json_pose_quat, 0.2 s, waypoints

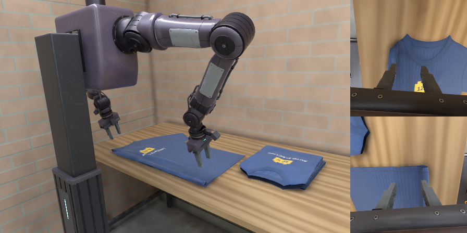R 280 -303 110, 30 1 -95, -95 0 -30, 49. L 273 314 110, 30 1 -95, 95 1 30, 48. Base. Camera -470 -833 522, 72 65 -24, 66 -75 -5
{"right": {"position": [0.280, -0.303, 0.110], "rotation": [0.110, -0.701, 0.697, -0.105], "gripper": 0.049}, "left": {"position": [0.273, 0.314, 0.110], "rotation": [0.105, 0.694, 0.704, 0.109], "gripper": 0.048}, "base": [0.000, 0.000, 0.000]}

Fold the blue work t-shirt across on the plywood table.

{"right": {"position": [0.308, -0.303, 0.116], "rotation": [0.085, -0.704, 0.700, -0.080]}, "left": {"position": [0.300, 0.315, 0.116], "rotation": [0.080, 0.698, 0.707, 0.084], "gripper": 0.051}}
